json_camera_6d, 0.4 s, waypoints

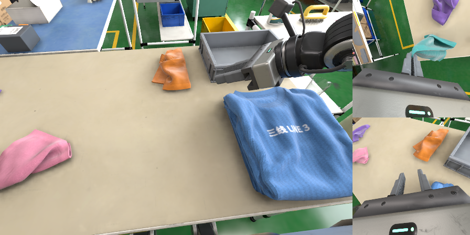R 118 -104 391, -62 0 78, 61 -62 49, 34. L -718 13 93, -49 25 84, 74 63 24, 4. Base. Head -6 53. Camera 438, 0 -61 -79
{"right": {"position": [0.118, -0.104, 0.391], "rotation": [-0.491, -0.782, -0.385, 0.612, -0.624, 0.487], "gripper": 0.034}, "left": {"position": [-0.718, 0.013, 0.093], "rotation": [0.471, -0.732, 0.492, 0.735, 0.634, 0.240], "gripper": 0.004}, "base": [0.000, 0.000, 0.000], "head": [-0.099, 0.919]}

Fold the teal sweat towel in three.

{"right": {"position": [0.118, -0.104, 0.391], "rotation": [-0.490, -0.782, -0.385, 0.612, -0.623, 0.487], "gripper": 0.034}, "left": {"position": [-0.687, -0.041, 0.055], "rotation": [0.563, -0.629, 0.537, 0.593, 0.759, 0.268], "gripper": 0.006}, "base": [0.000, 0.000, 0.000], "head": [-0.101, 0.917]}
